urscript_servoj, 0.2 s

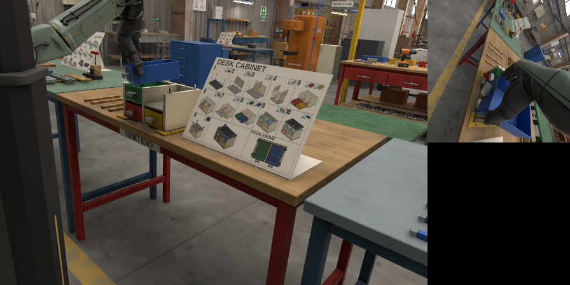R joints 56 -6 132 32 -100 -69, 369 -239 1080, 7 -25 -96, 94 35 -2, 104, tips 19 -4 149, 27 122 150, 5 115 150, -16 116 146. Torso joints 836. Base. Camera -735 -374 1233, 93 -12 -34, -10 -99 6
servoj([0.9731, -0.1124, 2.3026, 0.5537, -1.7498, -1.1994])
rq_move(25)
set_thumb([0.019, -0.004, 0.149])
set_index([0.027, 0.122, 0.150])
set_middle([0.005, 0.115, 0.150])
set_ring([-0.016, 0.116, 0.146])
set_torso([0.836])
set_base([0.000, 0.000, 0.0000])

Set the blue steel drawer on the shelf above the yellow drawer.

servoj([1.0600, -0.1896, 2.3003, 0.6651, -1.8509, -1.3802])
rq_move(59)
set_thumb([0.018, 0.041, 0.148])
set_index([0.027, 0.098, 0.154])
set_middle([0.005, 0.103, 0.150])
set_ring([-0.016, 0.109, 0.146])
set_base([0.000, 0.000, -0.0005])
